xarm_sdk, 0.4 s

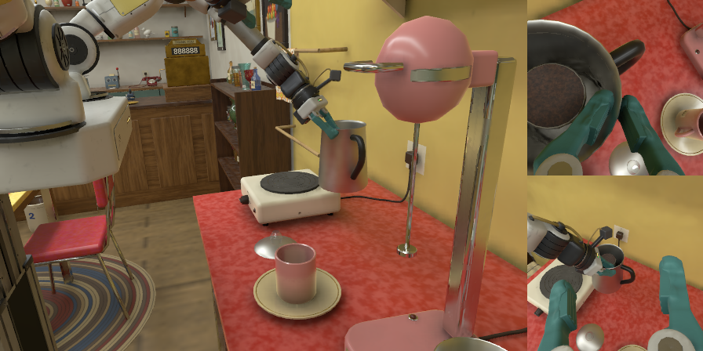R 432 -69 1384, 83 44 -35, 54 -79 29, 72. L 609 34 1130, 47 -50 -73, -72 -69 1, 4. Camera 240 -761 1326, 23 92 -32, 97 -26 -5
right.set_servo_cartesian([431.5, -69.3, 1383.9, 139.9, -63.2, 71.6])
right.set_gripper_position(850)
left.set_servo_cartesian([608.6, 33.7, 1129.7, 179.1, -43.2, -45.8])
left.set_gripper_position(50)

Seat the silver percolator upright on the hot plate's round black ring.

right.set_servo_cartesian([431.1, -68.8, 1384.1, 139.7, -63.1, 71.7])
left.set_servo_cartesian([565.0, 135.2, 1135.8, 179.5, -43.2, -44.3])
left.set_gripper_position(0)
